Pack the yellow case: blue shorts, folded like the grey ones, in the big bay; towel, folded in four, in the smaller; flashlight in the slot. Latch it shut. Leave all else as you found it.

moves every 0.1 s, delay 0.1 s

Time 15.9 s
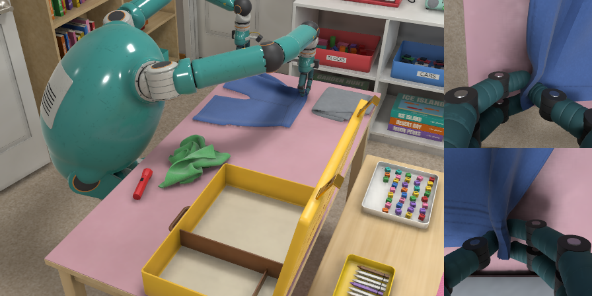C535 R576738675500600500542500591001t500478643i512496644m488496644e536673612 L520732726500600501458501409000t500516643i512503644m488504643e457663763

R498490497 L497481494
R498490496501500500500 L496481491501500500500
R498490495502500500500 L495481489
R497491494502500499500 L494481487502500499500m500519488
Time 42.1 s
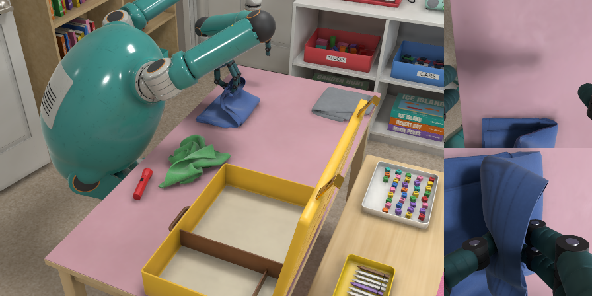C535 R509726657543588480580452463001t500478643i512496645m488496645e528649615 L529710707500600499591499458109t500564645i512438647m488438647e468658749

R491514505498500496500
R493514504498500497500
R495513503499500497500
R496512502499500498500
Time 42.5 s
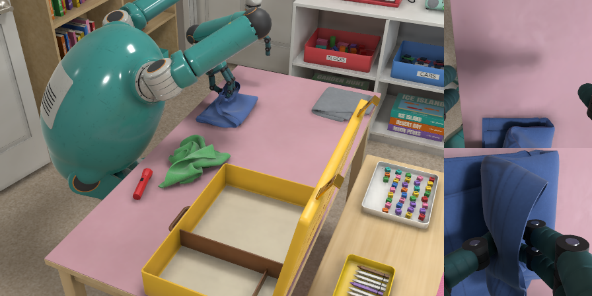C535 R505732659548585478577447465001t500479643i512496645m488496645e526652625 L529710707500600499591499458109t500564645i512438647m488438647e468658749

R497507501499500499500
R499502500
hold
hold
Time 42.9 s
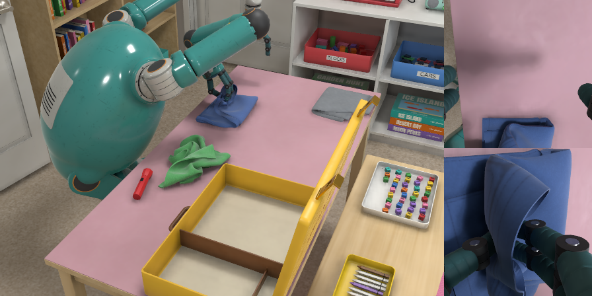C535 R505734659550584477576445465001t500479643i512496645m488496645e526653627 L529710707500600499591499458109t500564645i512438647m488438647e468658749

hold
R500499500501500502500t500525489i500483488m500483488
R500498500502500504500t500512496i500503497m500503497
R500497500502500504500t500495502i500527502m500527502
R499497501502500504500t500487503i500532502m500532502
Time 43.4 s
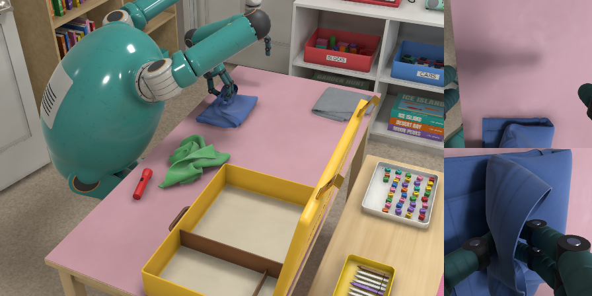C535 R505734659547585478578448464002t500480643i512499645m488499645e527653625 L529710707500600499591499458109t500564645i512438647m488438647e468658749

R497498502503500505500t500483503i500532501m500532501
R497498501503500506500t500490501i500517500m500517500
R497498501503500506500t500497500i500506500m500506500
R498499501503500506500t500501500
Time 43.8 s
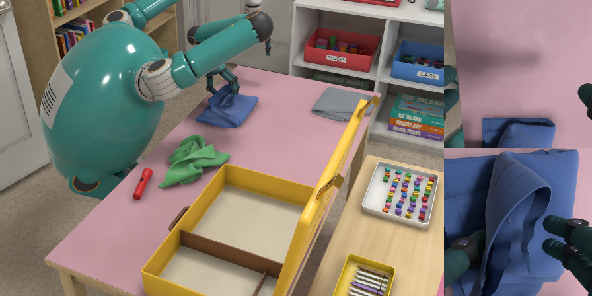C535 R503733660541589481581455463049t500466645i512532647m488532646e528653620 L529710707500600499591499458109t500564645i512438647m488438647e468658749

R498500501502500506500i500499500
R497500501502500506500m500499500
R496500502503500506500
R495500503503500506500
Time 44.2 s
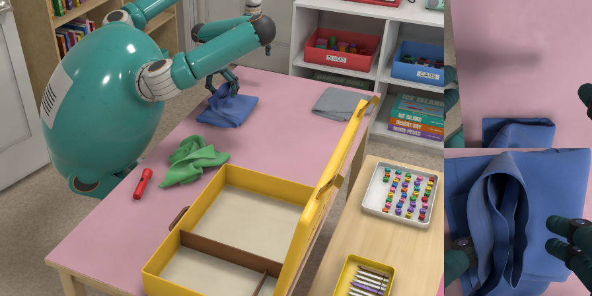C535 R502733661533593485585464461049t500467645i512533647m488532647e530654616 L529710707500600499591499458109t500564645i512438647m488438647e468658749

R494500503503500507500e502500491
R493500503504500507500
R492500503504500507500
R491501504504500508500
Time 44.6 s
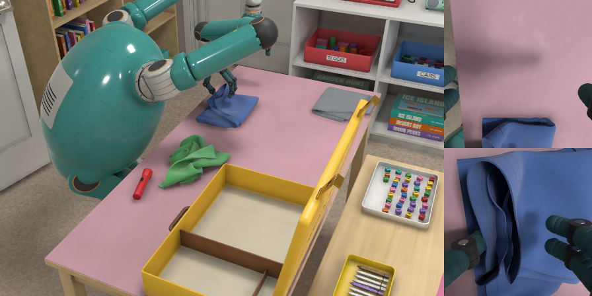C535 R499733662524597489588474460049t500467645i512532647m488532647e531655612 L529710707500600499591499458109t500564645i512438647m488438647e468658749

R490501505504500509500
R488502506504500509500
R486502507504500508500
R484503507504500508500
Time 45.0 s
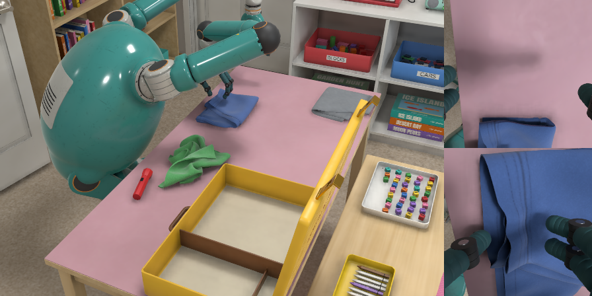C535 R495733664511599495590488458049t500467645i512532647m488532647e533657609 L529710707500600499591499458109t500564645i512438647m488438647e468658749

R482502508503500506500
R480501510502500504500
R480501510
R482501509501500502500
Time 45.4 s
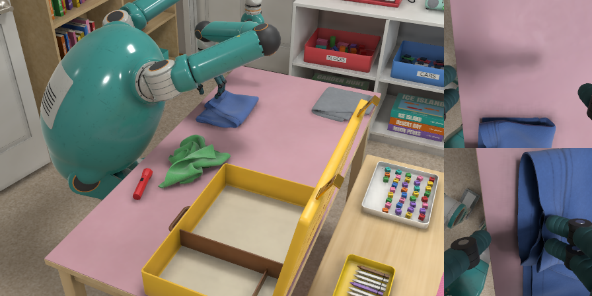C535 R486734668502600499591498458049t500467645i512532647m488532647e532659614 L529710707500600499591499458109t500564645i512438647m488438647e468658749

R487498506
R493494504
R496486502500500501500
R498479501
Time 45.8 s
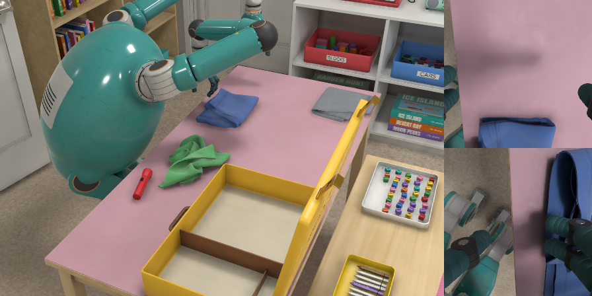C535 R481733670501600500591499458049t500467645i512532647m488532647e531659617 L529710707500600499591499458109t500564645i512438647m488438647e468658749

R499478500
R500481500500501500500
R502484499500502500500
R505486499500503500500e497490492
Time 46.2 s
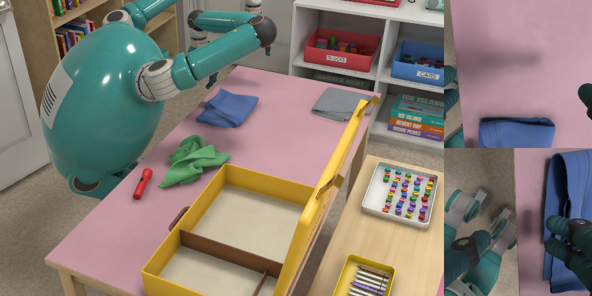C535 R480724671500600500591500458049t500467645i512532647m488532647e530654615 L529710707500600499591499458109t500564645i512438647m488438647e468658749

R507487498500503500500
R508488498500503500500
R510489497500503500500 L500500500
R512490497500503500500
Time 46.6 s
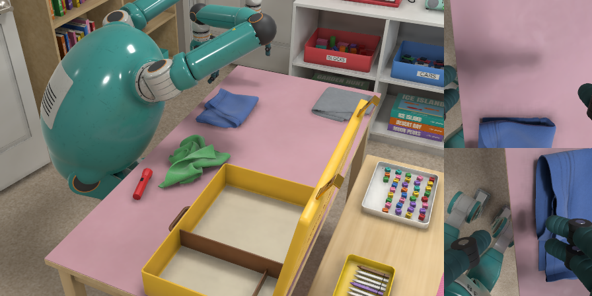C535 R483718670500600500588500453049t500467645i512532647m488532647e530651610 L529710707500600499591499458109t500564645i512438647m488438647e468658749

R514490497
R516491496500502500500
R517492496500503500500
R517493495499503500500
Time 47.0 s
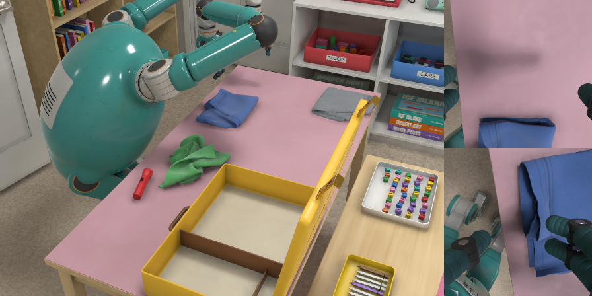C535 R490714668500600501587500450049t500467645i512532647m488532647e530651604 L529710707500600499591499458109t500564645i512438647m488438647e468658749

R518493495499503500500
R519494495500502500500
R519495495500502500500
R519496495500502500500
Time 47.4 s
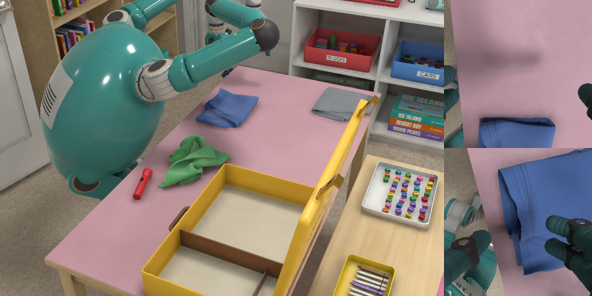C535 R498711666500600500585500447049t500467645i512532647m488532647e531652598 L529710707500600499591499458109t500564645i512438647m488438647e468658749

R519498495500502499500
R519499495500502499500
R518499495500502500500
R516499496
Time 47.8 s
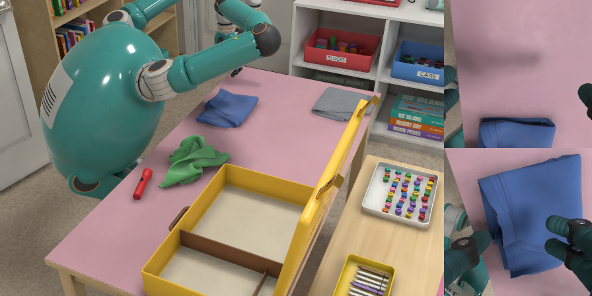C535 R506710664500600500583500444049t500467645i512532647m488532647e531653593 L529710707500600499591499458109t500564645i512438647m488438647e468658749

R510499498500501500500
R504500499
hold
hold
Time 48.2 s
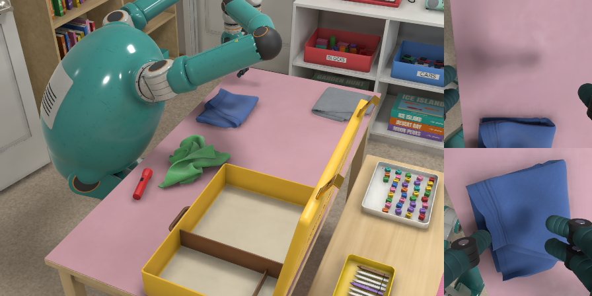C535 R510710664500600500582500443049t500467645i512532647m488532647e532654591 L529710707500600499591499458109t500564645i512438647m488438647e468658749

R503503492500499500500t500496500i500504500m500504500
R507507484501497501500t500495500m500505500
R509511479501496502500i500504500
R510513477501495502500e497507472
